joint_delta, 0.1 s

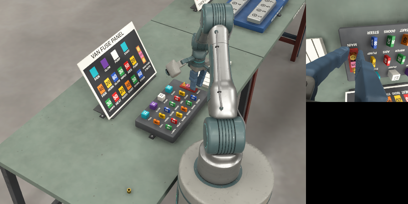R joints 73 46 95 6 41 -40, 214 -547 77, 5 6 -100, 61 79 8, 21. Torso joints 240. Base. Camera 23 973 1346, 18 -72 -67, -97 -25 0

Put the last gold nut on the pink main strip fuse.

R490466516459499547500 B500500500
